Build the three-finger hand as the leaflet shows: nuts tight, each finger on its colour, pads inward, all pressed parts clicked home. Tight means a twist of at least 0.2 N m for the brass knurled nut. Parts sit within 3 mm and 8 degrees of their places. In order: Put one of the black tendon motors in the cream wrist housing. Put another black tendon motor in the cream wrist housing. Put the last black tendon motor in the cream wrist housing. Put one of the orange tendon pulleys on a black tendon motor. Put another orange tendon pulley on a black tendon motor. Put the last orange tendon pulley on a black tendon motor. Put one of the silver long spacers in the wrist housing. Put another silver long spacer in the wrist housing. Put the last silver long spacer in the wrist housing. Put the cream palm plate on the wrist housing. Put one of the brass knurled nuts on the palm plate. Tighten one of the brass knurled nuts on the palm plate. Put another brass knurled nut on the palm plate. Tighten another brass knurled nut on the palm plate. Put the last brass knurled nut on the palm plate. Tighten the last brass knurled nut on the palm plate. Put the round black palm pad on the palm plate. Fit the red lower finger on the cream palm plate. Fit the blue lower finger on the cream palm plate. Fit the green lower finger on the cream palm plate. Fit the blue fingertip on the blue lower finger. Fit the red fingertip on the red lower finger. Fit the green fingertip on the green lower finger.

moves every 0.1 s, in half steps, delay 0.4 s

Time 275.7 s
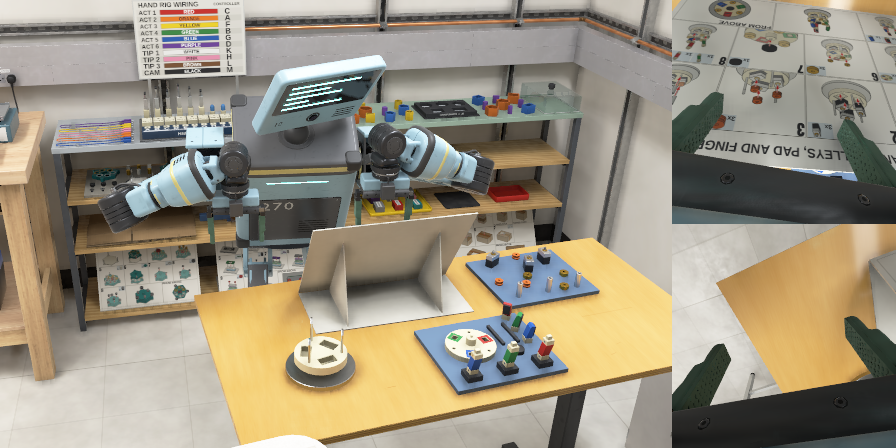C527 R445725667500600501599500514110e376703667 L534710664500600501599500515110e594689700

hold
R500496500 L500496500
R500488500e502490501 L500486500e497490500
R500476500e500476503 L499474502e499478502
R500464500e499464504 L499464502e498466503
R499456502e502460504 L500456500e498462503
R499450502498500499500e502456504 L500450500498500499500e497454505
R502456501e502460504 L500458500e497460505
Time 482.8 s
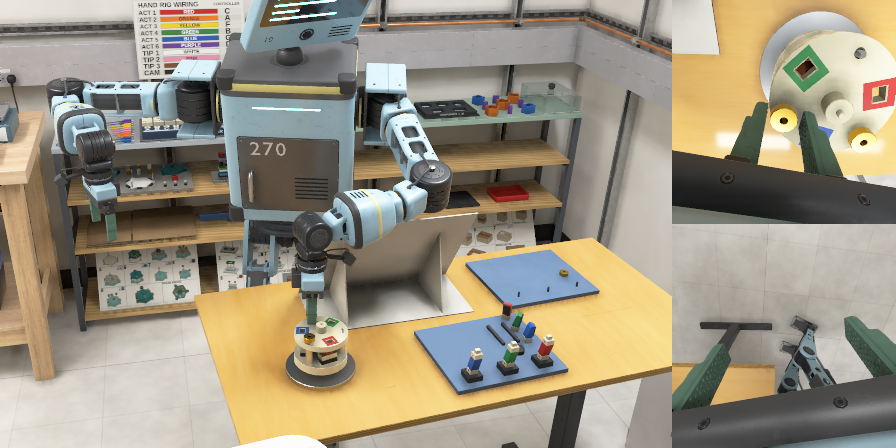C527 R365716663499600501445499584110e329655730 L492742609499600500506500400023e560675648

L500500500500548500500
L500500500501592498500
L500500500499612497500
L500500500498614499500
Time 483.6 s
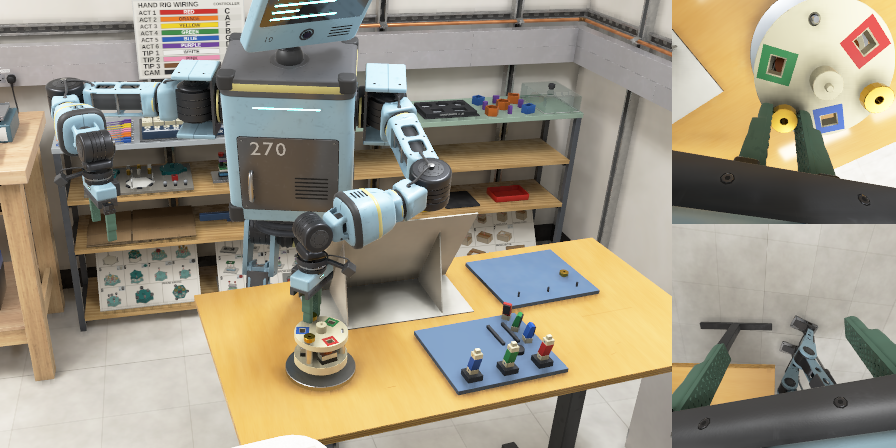C527 R365716663499600501445499584110e329655730 L493742609499600501427500432023e559674647

L500500500499616497500
L500500500499616497500
L500500500501616498500
L500500500501616498500
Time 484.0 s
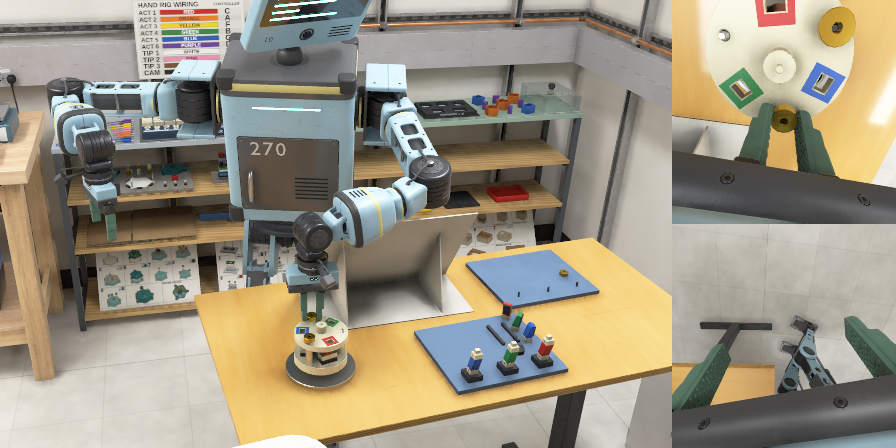C527 R365716663499600501445499584110e329655730 L493742609500600501401500513023e559671646

L500500500500616500500
L500500500500616500500
L500500500499618497500
L498500499499616497500
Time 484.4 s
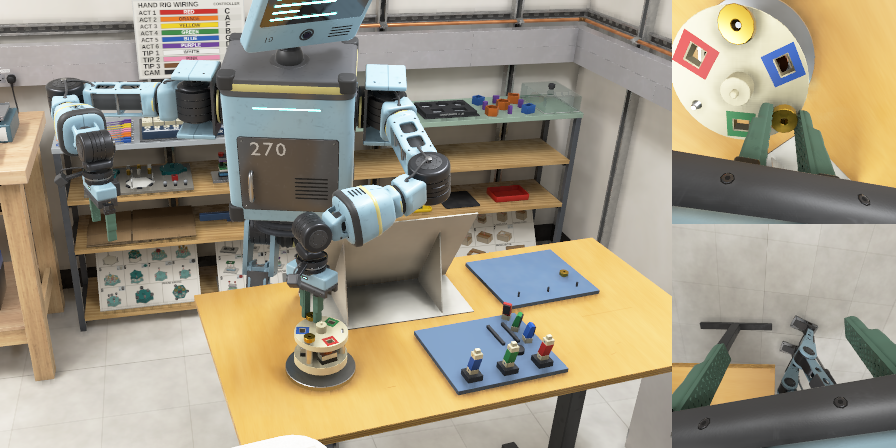C527 R365716663499600501445499584110e329655730 L493742609500600501436500577023e559669646

L498500499500616500500
L498500499500616500500
L498500499500618500500e499488497
L498500499500616500500
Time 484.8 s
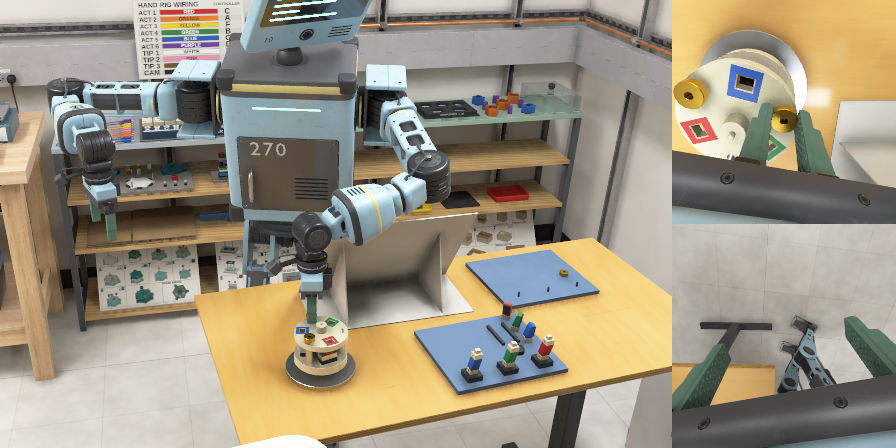C527 R365716663499600501445499584110e329655730 L493742609501600500528500596023e558668645

L498500499500616500500
L498500499501616498500
L498500499499616497500
L498500499498616499500
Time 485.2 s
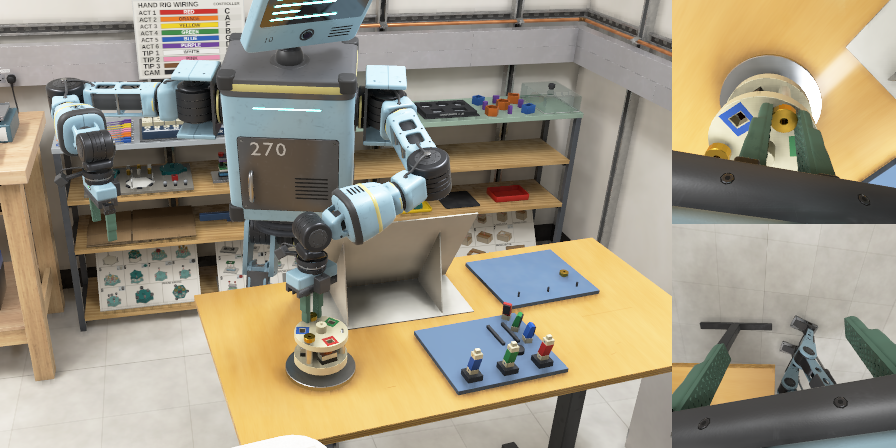C527 R365716663499600501445499584110e329655730 L493742609500600499592500540023e558666645

L498500499500616500500
L498500499501610498515
L498500499500570500509
hold
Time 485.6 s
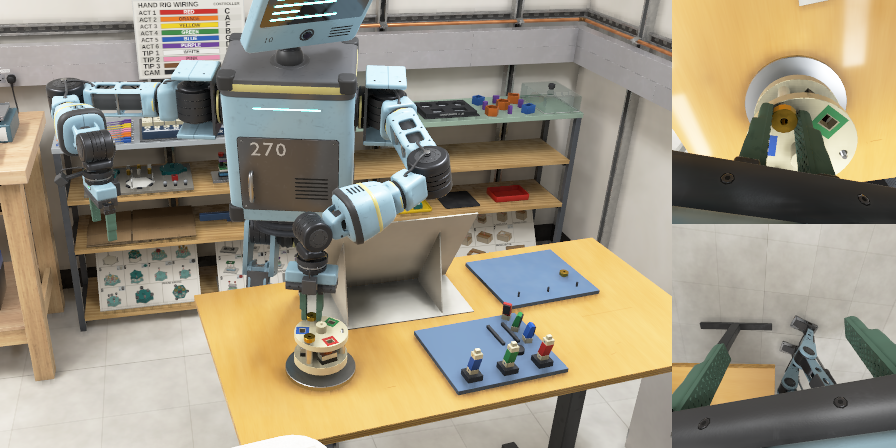C527 R365716663499600501445499584110e329655730 L493742609499600499594500466023e559666645

hold
L502500501500492500500
L500500500500452500500
L500500500500408500500e496498499
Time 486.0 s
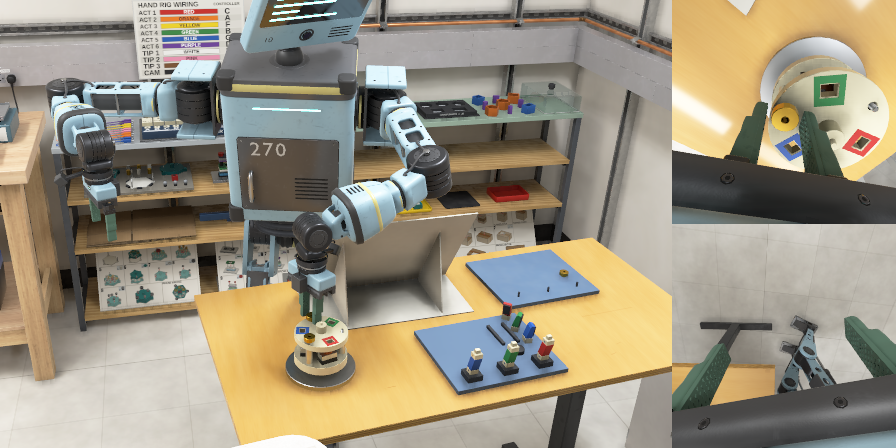C527 R365716663499600501445499584110e329655730 L492742609499600500564501423031e558665645

L500500500500388500500
L500500500500384500500
L502504501500384500500
L500500500499384502500
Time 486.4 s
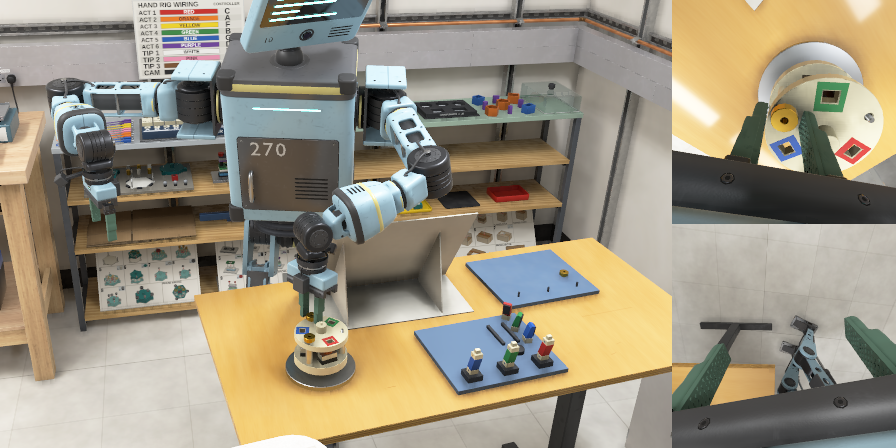C527 R365716663499600501445499584110e329655730 L492742609499600500587500450032e558665645

L500498500499384502500
L500500500500384500500
L500500500500384500500e498500499
L500500500499384502500
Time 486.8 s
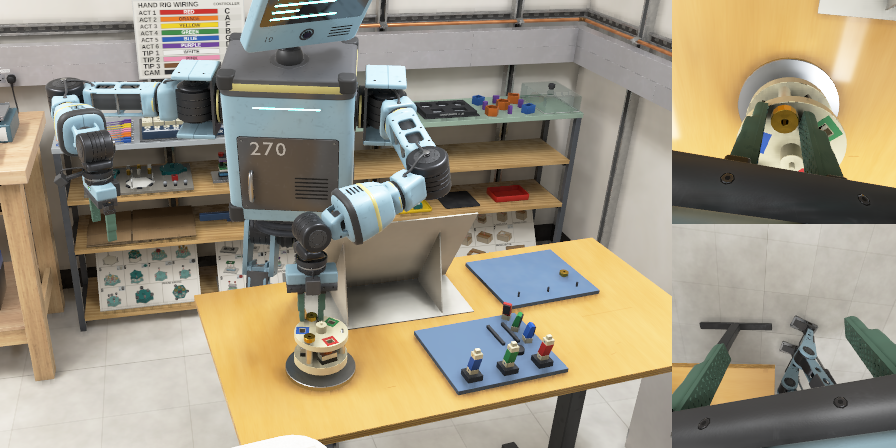C527 R365716663499600501445499584110e329655730 L492742609500600499594500534032e558666645

L500500500499384502500
L500500500499384502500
L500500500500384500500
L502502501500384500500
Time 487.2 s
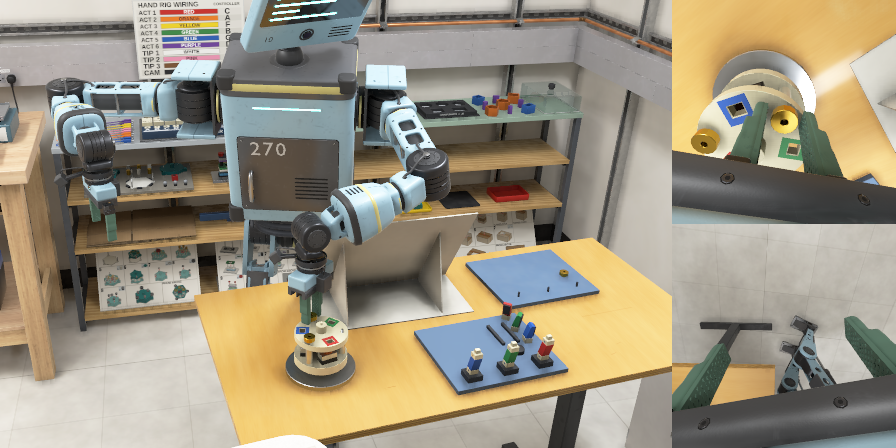C527 R365716663499600501445499584110e329655730 L493742609501600500535500594032e558667645

L500500500499384502500
L500500500499384502500e502502501
L500500500500386500500
L500500500500384500500
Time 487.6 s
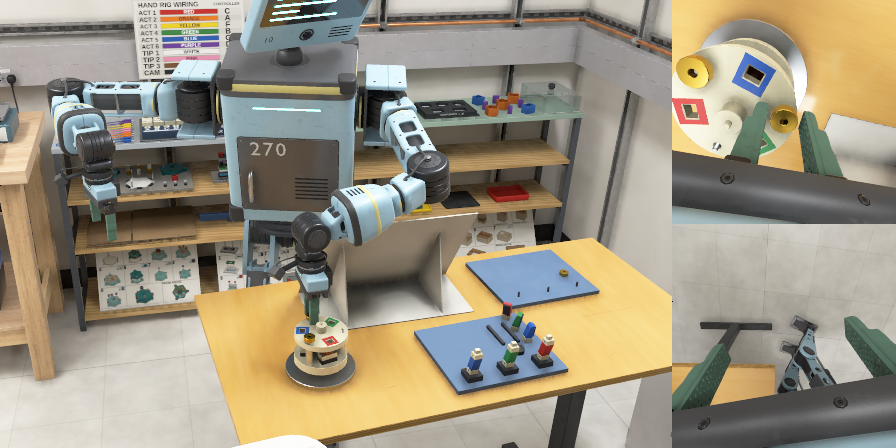C527 R365716663499600501445499584110e329655730 L493742609501600500442500581032e558669646

L499502502499384502500
L500500500499386502500
L500500500500384500500
L500500500500384500500
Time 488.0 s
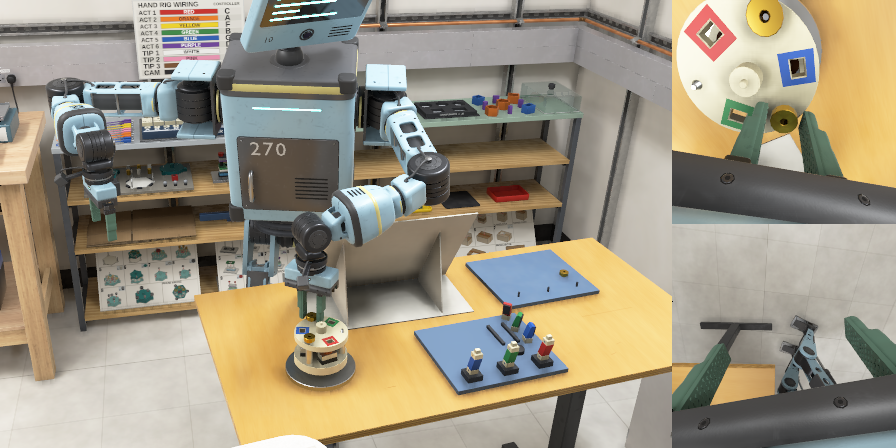C527 R365716663499600501445499584110e329655730 L493742609500600501400500509032e558671646

L500500500500384500500
L500498500499384502500e503504502
L500500500499384502500
L500500500500392500500
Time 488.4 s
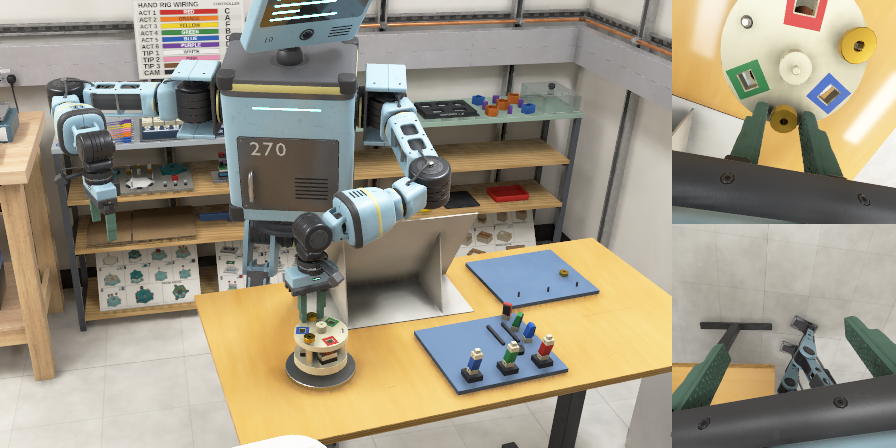C527 R365716663499600501445499584110e329655730 L492742609500600501422500438032e559673647

L500502500500432500500
L500500500500476500500
L500500500
L500500500500500500500
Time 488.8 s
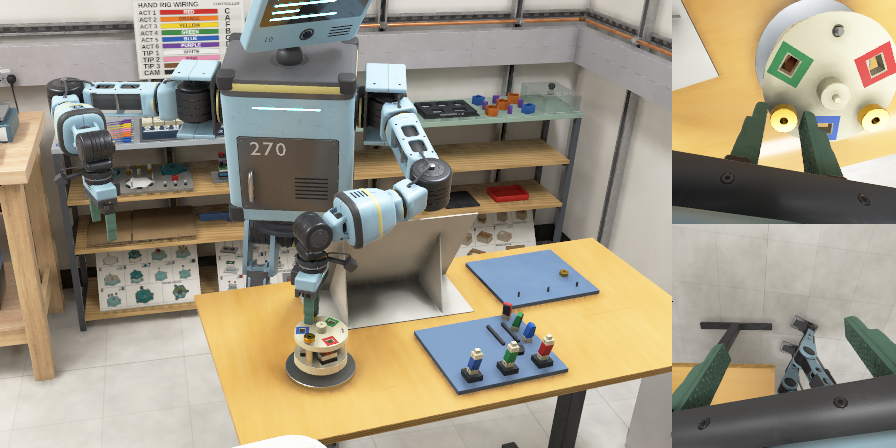C527 R365716663499600501445499584110e329655730 L493742609499600500494500400032e559675647

hold
L500500500500500500483
hold
hold
hold
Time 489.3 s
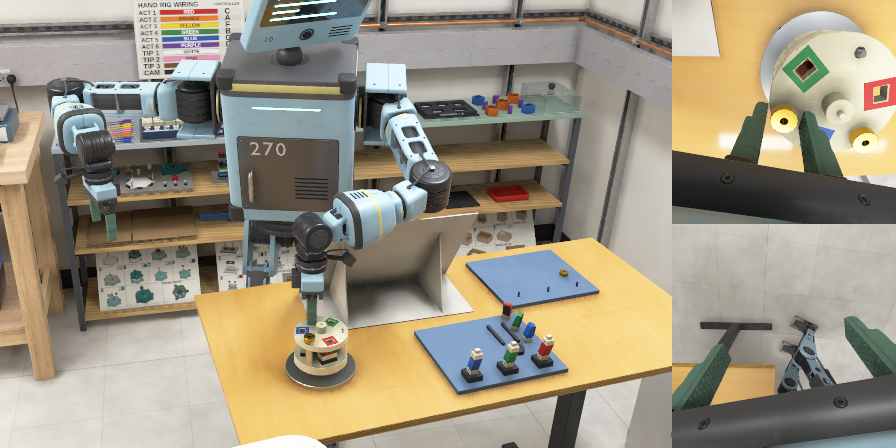C527 R365716663499600501445499584110e329655730 L492742609499600500505500400031e559675647

L500500500500508500500
L500500500500548500500
L500500500500592500500
L500500500500612500500
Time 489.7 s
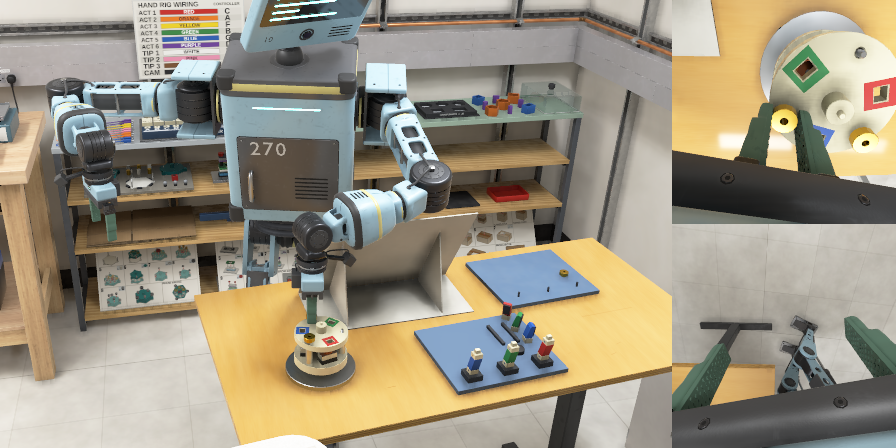C527 R365716663499600501445499584110e329655730 L492742609499600500505500400023e559675647

L500500500501614498500
L500500500501616498500
L500500500501616498500
L500500500501616498500
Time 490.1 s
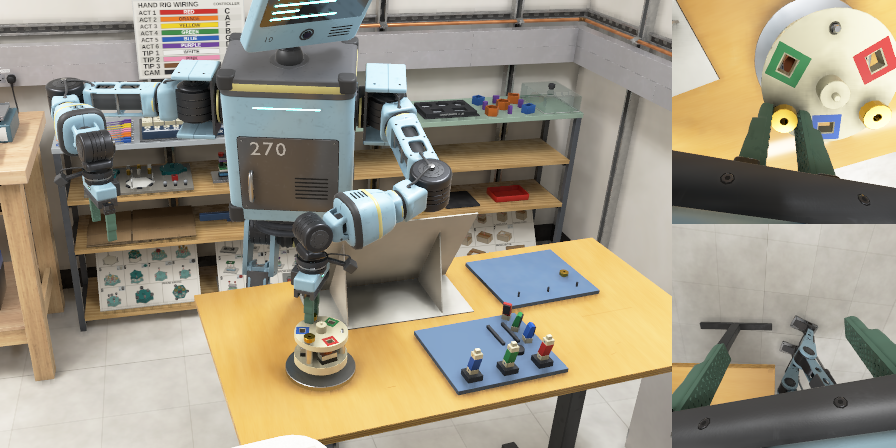C527 R365716663499600501445499584110e329655730 L492742609499600500451500413023e559674647

L500500500501616498500e496484495
L500500500498616499500
L500500500498616499500
L500500500499616497500
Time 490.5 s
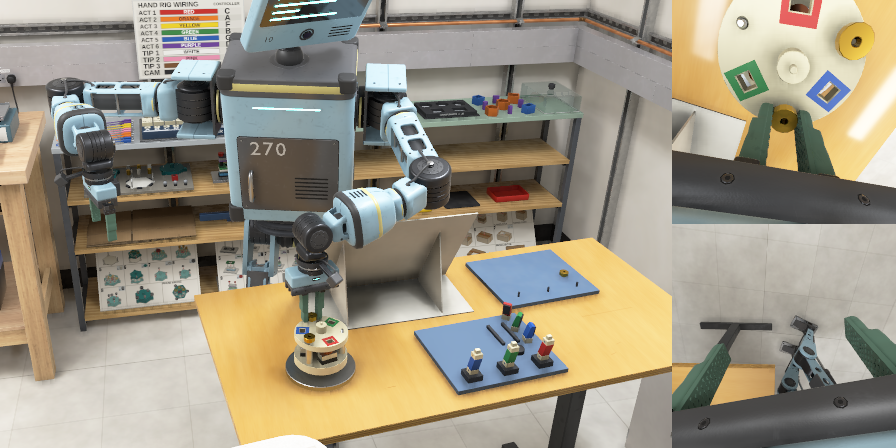C527 R365716663499600501445499584110e329655730 L493742609500600501402500480023e559672647

L498500499499616497500
L498500499501616498500
L498500499500614500500
L498500499500614500500
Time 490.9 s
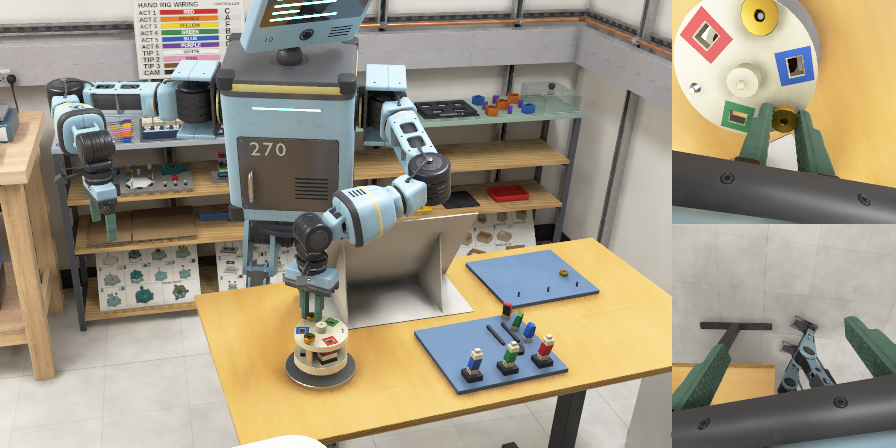C527 R365716663499600501445499584110e329655730 L493742609500600501429500571023e559670646

L498500499500616500500
L498500499500616500500
L498500499500616500500
L498500499498616499500e497488498
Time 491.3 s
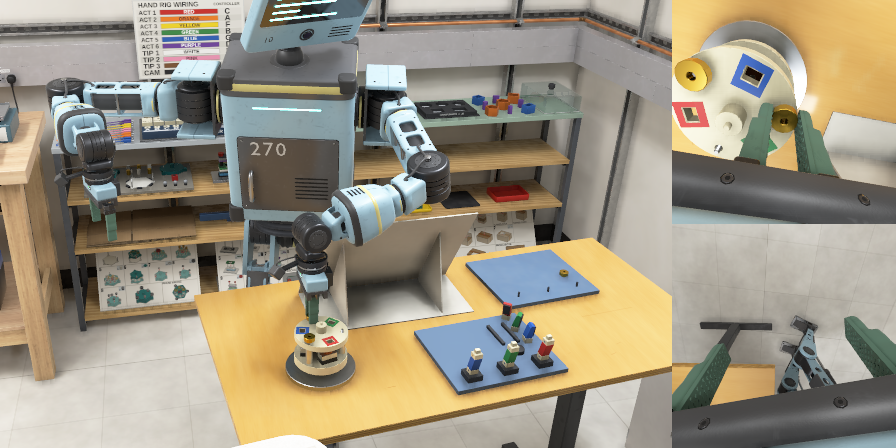C527 R365716663499600501445499584110e329655730 L493742609501600500507500600023e558668646

L498500499498614499500
L498500499501614498500
L498500499501616498500
L498500499498616499500
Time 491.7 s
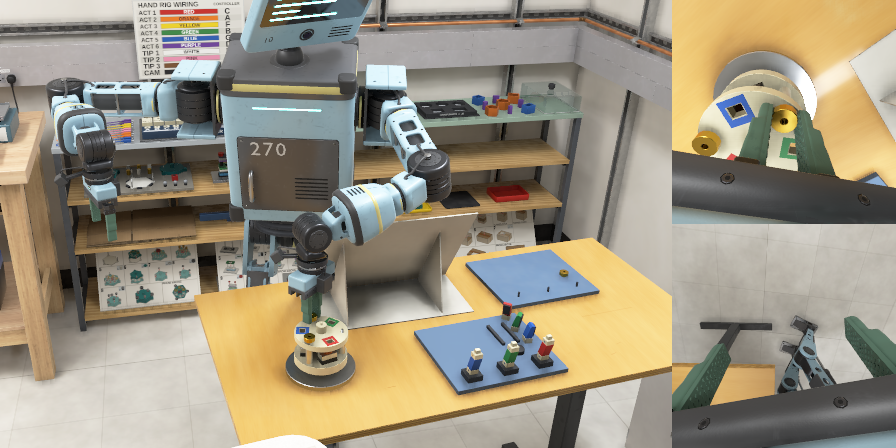C527 R365716663499600501445499584110e329655730 L493742609500600500574500567023e558667645

L500500500500500500500
hold
hold
hold
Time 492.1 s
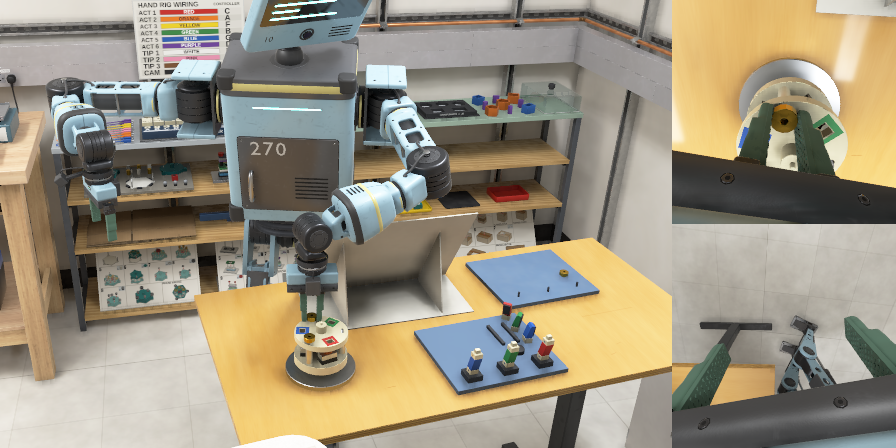C527 R365716663499600501445499584110e329655730 L493743609500600499599500487023e558666645

hold
L500500500500500500500
L500500500500510500500
L500500500500522500500
